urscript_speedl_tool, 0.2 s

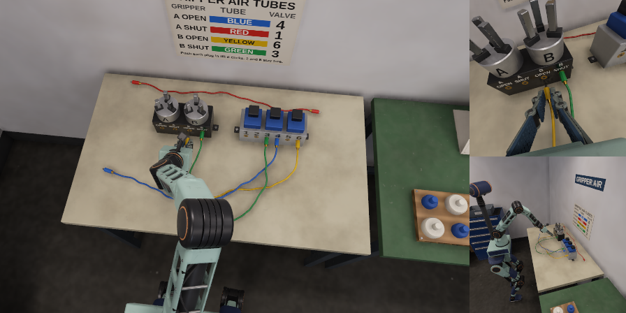R -163 1120 512, 9 73 67, 99 0 -13, 14. Base. Camera 1186, 1 92 38, 100 -1 0

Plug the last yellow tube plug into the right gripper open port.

speedl(in_tool([0.042, -0.004, 0.038, 0.05, 0.03, -0.05]), a=5)
rq_move(255)
set_base([0.000, 0.000, 0.00])
